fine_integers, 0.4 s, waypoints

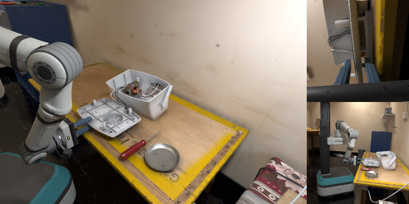R 281 -320 32, 89 -46 1, 1 0 -100, 28. Base. Camera -262 -711 528, 83 18 -52, 23 -97 4
28093,-32034,3179,-9367,15434,-15558,2847,0,0,0

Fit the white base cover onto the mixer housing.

28627,-32325,3090,-9375,15441,-15594,209,29,4,4
